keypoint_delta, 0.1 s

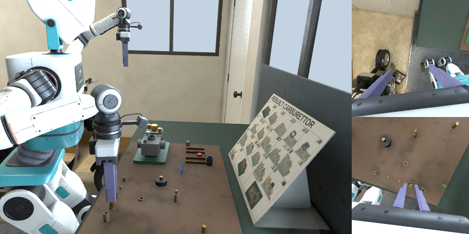R -160 396 584, 0 100 0, 15 0 -99, 24. L -279 137 1450, 0 100 0, 22 0 -98, 128. Base. Camera 455, 1 29 96, 100 -2 0

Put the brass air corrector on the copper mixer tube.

R500511500 L500500500 B500500500
